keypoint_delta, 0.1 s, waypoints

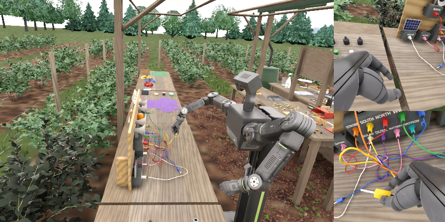R 121 776 1559, 21 56 -80, -82 55 17, 1, tips 12 30 104, 13 50 105, 6 38 53, -9 35 47, -18 35 43. L 331 718 887, 1 66 75, 97 -18 14, 11, tips 13 -23 105, 13 -57 106, 5 -37 62, -9 -33 55, -18 -33 50. Base. Camera 1739, 2 35 94, 100 -5 0

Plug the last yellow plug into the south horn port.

R495469561436495486449493493t503521491i504480491m500500500r501499501l500500500 L500500500t500500500i500500500m500500499r500500500l500500499 B500500500
